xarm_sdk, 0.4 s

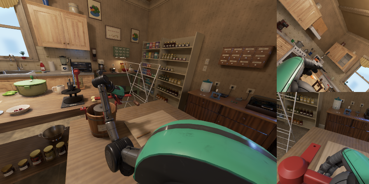R 493 -537 1108, 37 -30 -88, -46 -88 11, 14, tips 14 32 125, 22 62 126, 5 61 125, -10 42 56, -22 42 51. L 531 254 1245, 83 -54 9, -51 -82 -25, 96, tips 15 12 123, 21 -106 124, 4 -106 125, -13 -107 122, -28 -104 102. Base. Head -60 18. Camera 77 -82 1386, 45 -82 -35, -86 -50 7
right.set_servo_cartesian([492.6, -537.1, 1108.4, 172.9, -27.6, -24.3])
right.set_gripper_position(126)
right.move_thumb(14.3, 32.1, 124.5)
right.move_index(22.1, 62.0, 125.8)
right.move_middle(5.2, 60.5, 125.1)
right.move_ring(-10.1, 42.5, 56.0)
right.move_little(-21.8, 41.6, 50.9)
left.set_servo_cartesian([530.6, 253.9, 1244.8, -70.6, -74.5, -141.8])
left.set_gripper_position(850)
left.move_thumb(15.1, 12.0, 123.1)
left.move_index(21.1, -105.7, 124.2)
left.move_middle(4.0, -106.3, 125.3)
left.move_ring(-12.5, -106.9, 121.6)
left.move_little(-28.1, -104.4, 102.2)
base.move(0.0, 0.0, 0.0)
head.move(-60.1, 18.3)

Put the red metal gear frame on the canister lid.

right.set_servo_cartesian([554.7, -482.7, 1114.6, 172.6, -29.0, -23.9])
right.set_gripper_position(0)
right.move_thumb(19.8, 66.2, 108.6)
right.move_index(21.1, 43.0, 117.8)
right.move_middle(5.5, 46.3, 117.5)
right.move_ring(-10.1, 43.1, 55.9)
right.move_little(-21.4, 41.6, 50.9)
left.set_servo_cartesian([529.9, 255.3, 1244.9, -70.4, -74.5, -142.0])
base.move(0.0, -0.2, 0.0)
head.move(-59.9, 18.3)
